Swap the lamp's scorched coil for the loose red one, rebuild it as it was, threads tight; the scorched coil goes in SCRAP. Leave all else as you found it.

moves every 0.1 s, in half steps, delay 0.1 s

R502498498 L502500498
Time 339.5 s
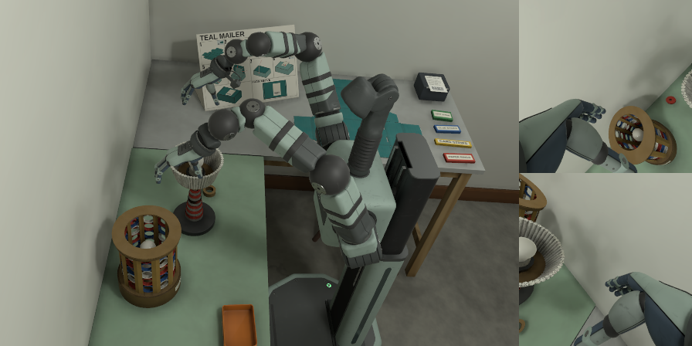C544 R482754580500600501400500494081t513490603i518589604m503590605r489590602e562719615 L474739489500600500600500505081t513510603i518411604m503411605r489410602e561709465

R502496498 L502496498
R502488498e496490497 L502488498e498490502
R502476498e498476500 L504476499e498478500
R503464496e498464500 L505466497e496466497
R505456497e496458497 L503456496e496460501
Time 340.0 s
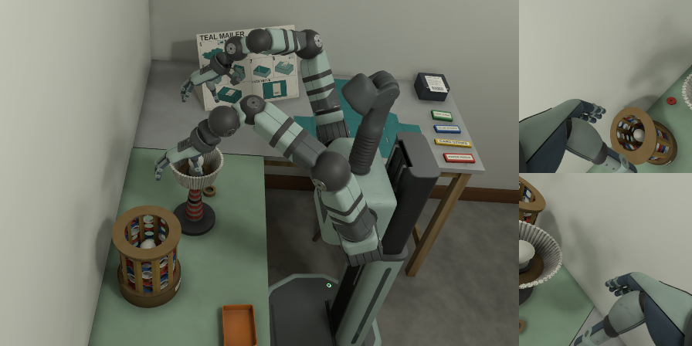C544 R482751580500600501400500495081t513490603i518589604m503590605r489590602e562717614 L474736489500600500600500505081t513510603i518411604m503411605r489410602e561706465

R503446496e497454495 L502448498e497458508
R502446498e497452493 L502446498e496458510
R502448498e499454494 L502448498e497458508
R502452498e498456498 L502454498e497458504
R502454498e498458498 L504456499e498458502
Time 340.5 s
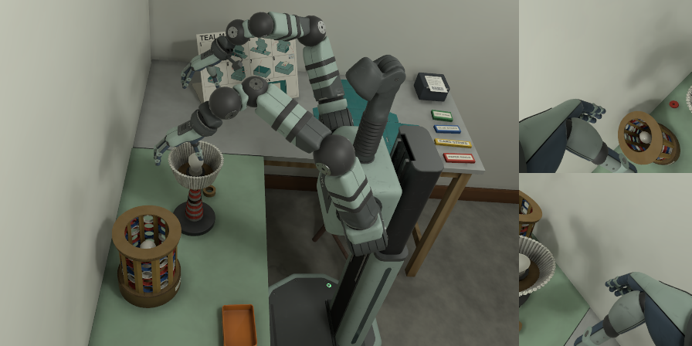C544 R482738580500600501400500494081t513490603i518589604m503590605r489590602e562705614 L474723489500600500600500505081t513510603i518411604m503411605r489410602e561695467

R502460498e498460500 L503458496e496460499
R502458498e498458500 L503458496e496460499
R502456498e498458500 L502458498e496460501
R502456498e496458499 L504458499e496458499
R504456499e496458499 L504458499e496458499
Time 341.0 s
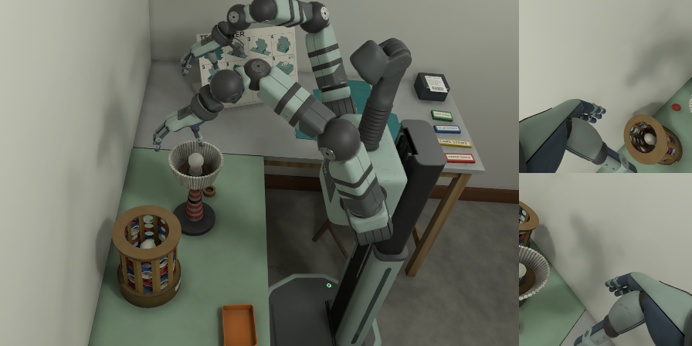C544 R482726580500600501400500494081t513490603i518589604m503590605r489590602e562693614 L474711489500600500600500505081t513510603i518411604m503411605r489410602e561684467

R504456499e498458500 L503456496e498458500
R503454496e498456498 L502454498e497458504
R503456496e496456497 L502456498e496458501
R502454498e496456497 L503456496e496458501
R502454498e496458497 L503456496e496458501
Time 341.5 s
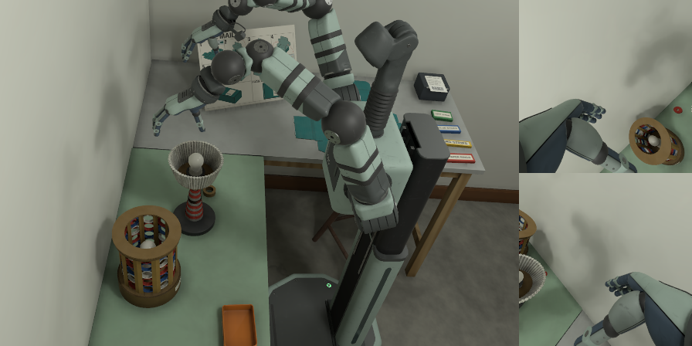C544 R482715580500600501400500494081t513490603i518589604m503590605r489590602e562682614 L474700489500600500600500505081t513510603i518411604m503411605r489410602e561672466

R502454498e496456497 L504454499e498458502
R504458499e498458500 L504458499e496458499
R504466499e497462504 L504466499e497458493
R503476496e495470505 L503476496e495468491
R503486496 L503486496e495484495
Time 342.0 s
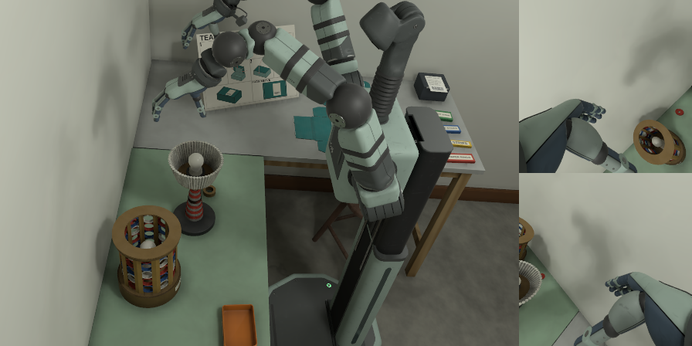C544 R482705580500600501400500495081t513490603i518589604m503590605r489590602e562671614 L474690489500600500600500505081t513510603i518411604m503411605r489410602e561660466

Le496498501
R502498498
hold
L504498499
hold
B504505501
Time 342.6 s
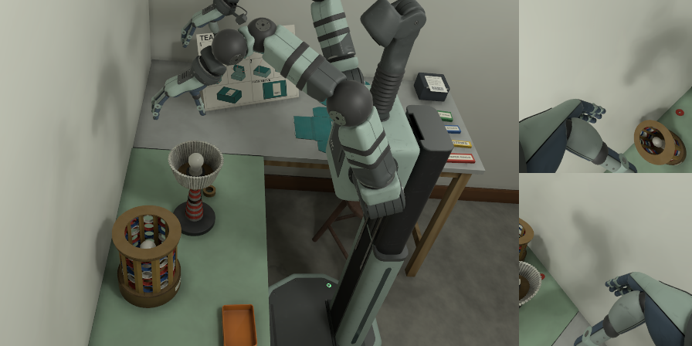C544 R482704580500600501400500494081t513490603i518589604m503590605r489590602e562669615 L474689489500600500600500505081t513510603i518411604m503411605r489410602e561658465

B512516504
B521529508
B528538510
B530540511
B528537510
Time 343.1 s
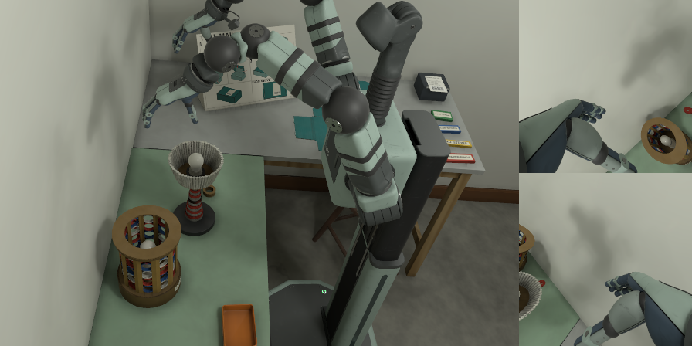C544 R475704568500600500400500493081t513490603i518589604m503590605r489590602e552668602 L469689477500600500600500507081t513510603i518411604m503411605r489410602e554658453

B520527508
B509512503
hold
hold
hold
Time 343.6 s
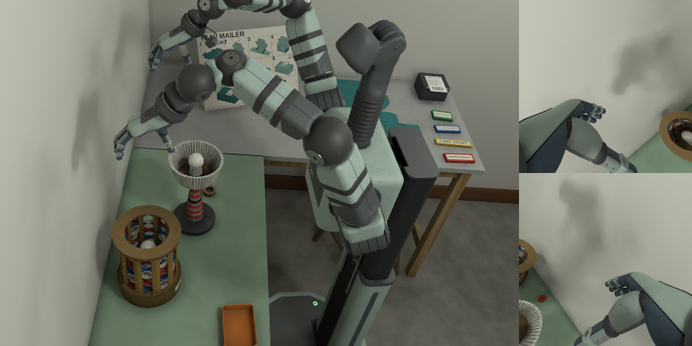C544 R465704550500600501400500490081t513490603i518589604m503590605r489590602e544669591 L461689458500600501600500509081t513510603i518411604m503411605r489410602e549658440

hold
hold
hold
hold
hold
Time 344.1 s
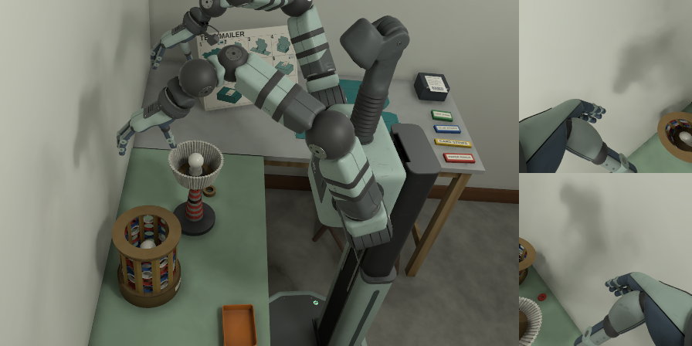C544 R464704551501600501400501490081t513490603i518589604m503590605r489590602e543668590 L460690459500600500600500509081t513510603i518411604m503411605r489410602e548658440

hold
hold
R505510497500510500500t500503501i500497501m500497500r500497500
R510522492500524500500t500506501i500494501m500493500r500493500
R522540488500544498500t500509501i500491501m500491500r500491500e507484483
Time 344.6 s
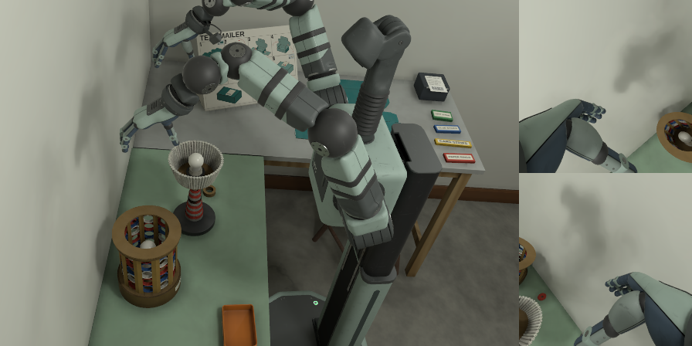C544 R466705553500600501400500493081t513490603i518588604m503589605r489589602e544669590 L462689461500600500600500509081t513510603i518411604m503411605r489410602e548658441

R537556488500564498500t500506500i500495500m500495500r500495500e511470461
R549572488500582498500t500505500i500496500m500495500r500495500e514452429
R555582489500596500500t500501500i500501500m500499500r500496500e508446398
R555580487500602500500t500511501i500494501m500496500e500450372
R553572487500604500500t500502500i500499500m500499500r500499500e487468364
